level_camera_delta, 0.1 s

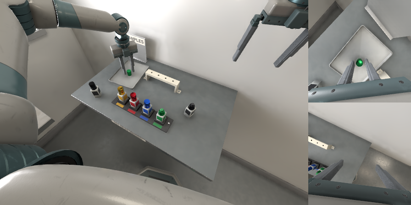R 364 269 379, 0 100 0, 97 0 -25, 128. L -155 502 598, 0 100 0, 91 0 42, 41. Base. Camera 537, 0 81 58, 100 0 0

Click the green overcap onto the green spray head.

R500500500 L500506500501500500500 B500500500
